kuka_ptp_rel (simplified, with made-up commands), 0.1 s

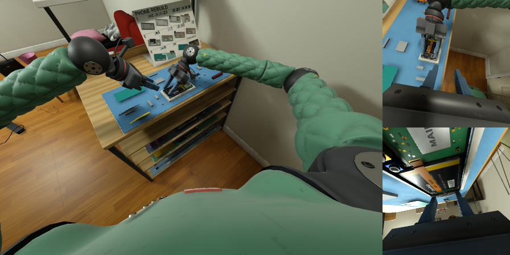R joints 68 43 -74 106 -63 67 -62, 688 -28 48, -32 70 -64, -91 -41 0, 45. L joints 69 49 -64 137 74 -67 20, 580 30 175, 28 -61 -74, -91 -41 0, 38. Torso joints 579. Base. Camera 131 -17 506, 54 -13 -83, -24 -97 0

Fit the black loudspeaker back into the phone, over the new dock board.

R: PTP_REL {A1 -0.08, A2 -0.04, A3 -0.04, A4 -0.04, A5 -0.07, A6 -0.05, A7 -0.06}
R: GRIP(42.7)
